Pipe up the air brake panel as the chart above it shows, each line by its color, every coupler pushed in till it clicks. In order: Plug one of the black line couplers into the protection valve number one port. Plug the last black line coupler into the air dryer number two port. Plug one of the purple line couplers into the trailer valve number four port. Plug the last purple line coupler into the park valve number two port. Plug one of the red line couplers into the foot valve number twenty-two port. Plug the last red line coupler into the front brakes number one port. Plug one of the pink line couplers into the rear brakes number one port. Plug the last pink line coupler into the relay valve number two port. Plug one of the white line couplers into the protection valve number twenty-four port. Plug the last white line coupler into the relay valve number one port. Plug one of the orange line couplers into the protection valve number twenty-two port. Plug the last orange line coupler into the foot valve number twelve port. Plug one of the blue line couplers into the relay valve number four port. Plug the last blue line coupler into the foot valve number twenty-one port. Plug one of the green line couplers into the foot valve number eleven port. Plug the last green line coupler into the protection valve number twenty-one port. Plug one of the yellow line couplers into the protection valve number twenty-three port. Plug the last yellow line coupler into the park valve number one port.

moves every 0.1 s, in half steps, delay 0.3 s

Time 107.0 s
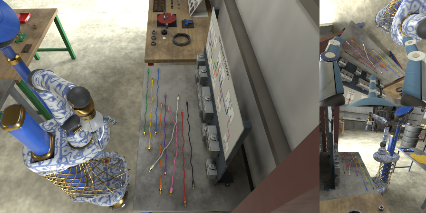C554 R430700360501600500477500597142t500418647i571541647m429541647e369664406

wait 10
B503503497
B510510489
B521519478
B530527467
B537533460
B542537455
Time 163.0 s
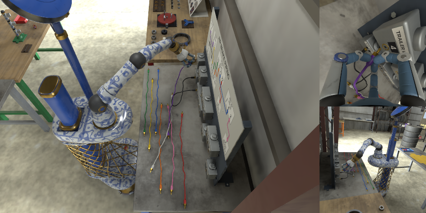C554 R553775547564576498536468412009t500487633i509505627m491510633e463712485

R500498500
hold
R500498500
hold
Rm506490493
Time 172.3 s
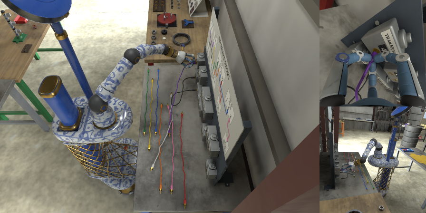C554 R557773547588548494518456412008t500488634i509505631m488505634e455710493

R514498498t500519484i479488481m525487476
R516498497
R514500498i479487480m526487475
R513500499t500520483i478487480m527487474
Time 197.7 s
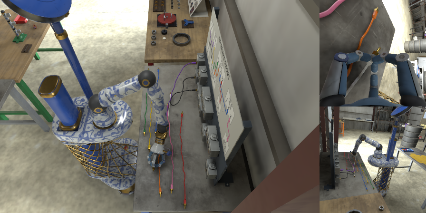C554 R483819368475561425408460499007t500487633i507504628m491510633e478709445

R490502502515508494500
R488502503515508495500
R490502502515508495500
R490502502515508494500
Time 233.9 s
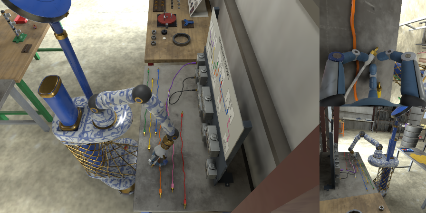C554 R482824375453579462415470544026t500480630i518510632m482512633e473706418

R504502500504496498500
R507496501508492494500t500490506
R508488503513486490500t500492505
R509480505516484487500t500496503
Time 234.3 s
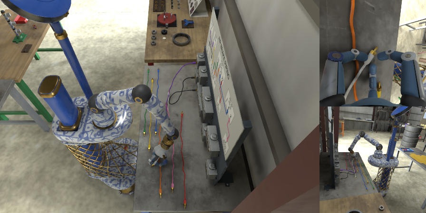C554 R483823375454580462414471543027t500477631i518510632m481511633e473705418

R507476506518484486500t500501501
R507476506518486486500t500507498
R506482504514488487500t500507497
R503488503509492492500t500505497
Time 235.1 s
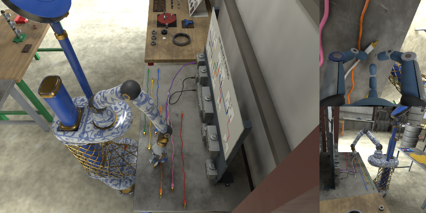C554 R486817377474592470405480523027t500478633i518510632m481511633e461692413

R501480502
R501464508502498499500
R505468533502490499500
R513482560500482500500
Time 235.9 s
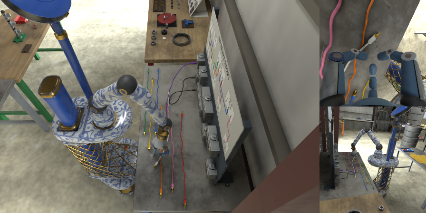C554 R489811391479592467402481509027t500478632i518510632m481511633e458686420

R523500597500470500500
R523500597502472499500
R521500598502472499500
R523500597500470500500
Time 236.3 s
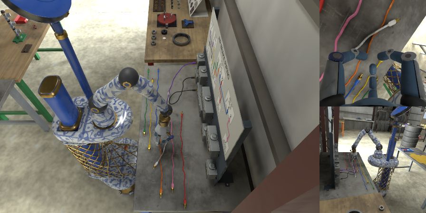C554 R494811409485592463403480489027t500478632i518510632m481511633e459685430

R523500597500470500500
R521502593500472500500
R518508582500476500500e508512543
R516516567502480499500e511516536
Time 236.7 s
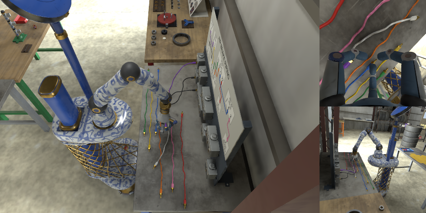C554 R500811433495592461408480466027t500478632i518510632m481511633e461686439

R509524542502486499500e515518524
R505528517e516518513
R502518504e509512507
hold
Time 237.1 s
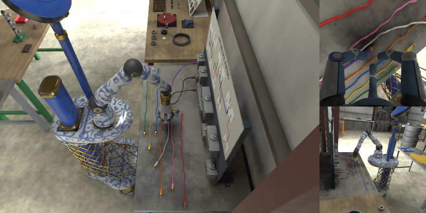C554 R503815445500592461413480455027t500478632i518510632m481511633e463690447

hold
hold
R499514492500496500500
R498528486500494500500
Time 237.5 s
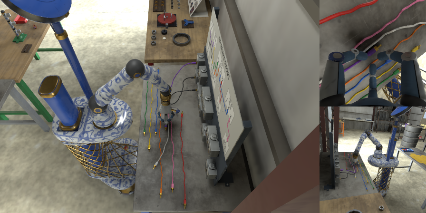C554 R504816445500592461413481454027t500478632i518510632m481511633e465691448

R499534483500494500500
R499534483500494500500
R499528487
R500520491t500502500i498499500m503498499
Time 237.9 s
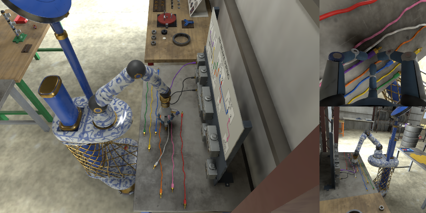C554 R503822442501592461415480451027t500478632i518510632m481511633e467693448

R499514494t500503501i496498500m504497499
R498516494m504497500
Rt500502502i496498500m504497500
R498518496t500502502i496498501m503497500
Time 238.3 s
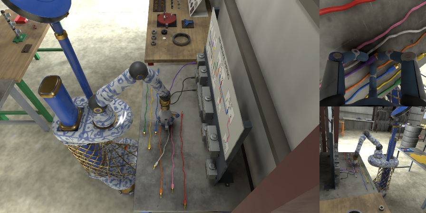C554 R504825441503592461415481450022t500482630i517509632m484510632e468695448

hold
Rt500502502m499499500
hold
Rt500497502
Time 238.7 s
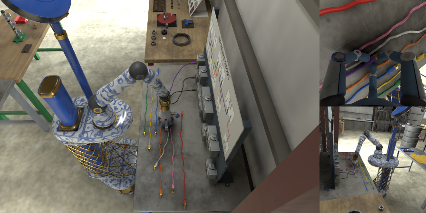C554 R504825441503592461415481450018t500485630i517509631m486509633e469696448

R497514497501500502500t500499500i497498499m503497498
R497512497498500501500t500502499i494496497m507495496
R497508499485500500500t500505498i491495495m510494493
R497504499470500500500
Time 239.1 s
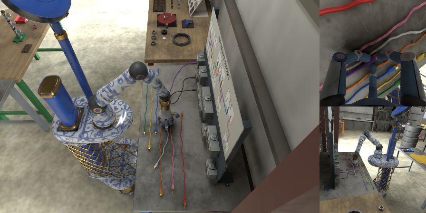C554 R504825441502592461416481450018t500485630i516509631m486508632e469695448

R499502498462500499500i495498498
R499502498461500500500t500506498m508492494
R499502498461500500500m507492495
R499500498460498498500
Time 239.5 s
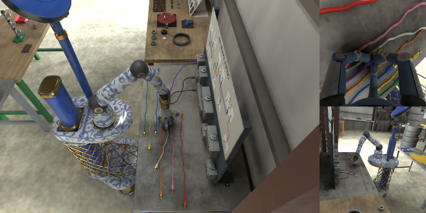C554 R504824441503583444415472455009t500485631i508504626m491510631e469699457

R499500498460500498500t500507497i498499500m506491495
R499498498462500499500
R499488498476500500500
R498478496t500508496i497499500m506490494
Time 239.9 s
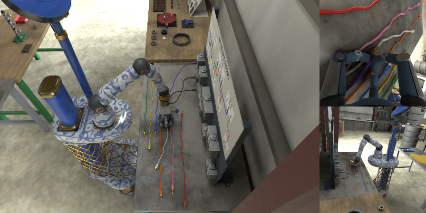C554 R504823441504567426415464462008t500486631i507504627m493510631e471708469

R498482496
Rt500506497i501500502m504492496
R501500502498500501500
hold
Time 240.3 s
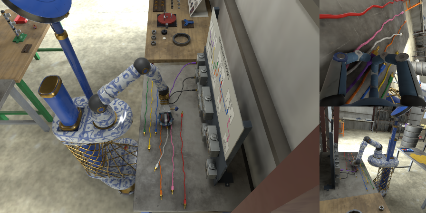C554 R503819440504560420415460466007t500486633i506504627m493510632e470709472

R500500500498500501500
hold
hold
R500500500504500500500i499500500
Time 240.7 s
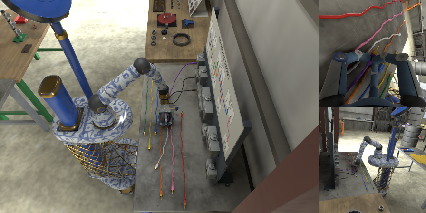C554 R503819440504559419415460466007t500485633i507504628m493510632e470710472

R500500500512502502500
R499500498516502502500
R499502498518502501500
R500502500520502500500
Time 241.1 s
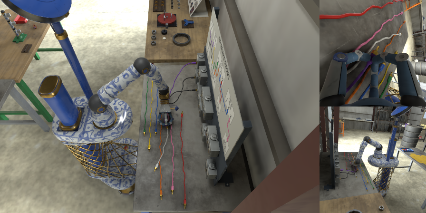C554 R503820441503563422415461465007t500485633i507504628m493510632e470708471

R498502501520502500500
R498502501518502501500
R500504500518502501500
R500504500518502501500
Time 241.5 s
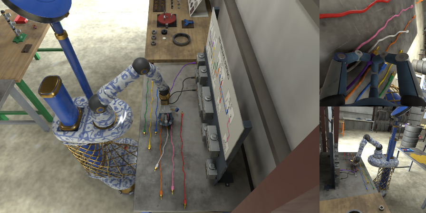C554 R503820441502572430414465461007t500485633i507504628m493510632e470703465

R499506498516502502500
R500514500512500502500
R500522500509500500500t500505497m504494497
R500518500t500502499m501497499
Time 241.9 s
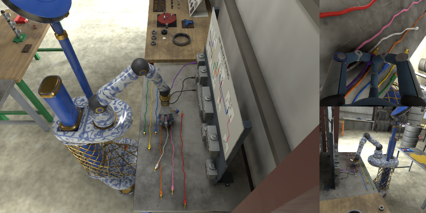C554 R503822441501580441414470458007t500485633i507504628m493510632e469700460

Rt500499501i501500501m500499500
Rt500498501m499500500
Rt500497501i503501501m499500499
Rt500495501m498500499
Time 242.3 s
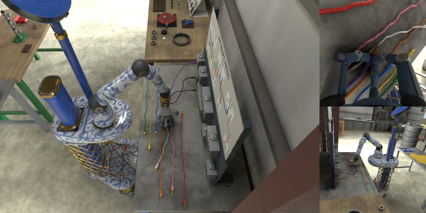C554 R503824441501582443414472457008t500486632i506504628m492511633e470701458

R497506499t500493501i505503500m495502499
Rt500490502i508504502m490502500
Rt500490502i508505503m489500500
Rt500490503m489499501
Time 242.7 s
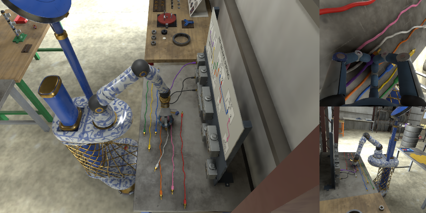C554 R503824441501582443414472457012t500485631i510505629m490512632e470701458

Rt500491503i503502502m491498501
R501496502t500492504m491498502
R502484504501496502500t500492505i501501501m492498502
R502478504507490501500m495498502
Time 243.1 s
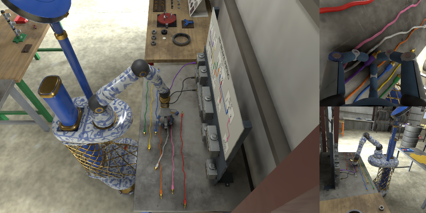C554 R503824441501582443414472457025t500480630i517510631m483512631e470700458

R498480505512484502500t500501501m501499501
R498484505514480503500t500505498m505500500
R499486507516478502500t500506498
R498488505516480502500
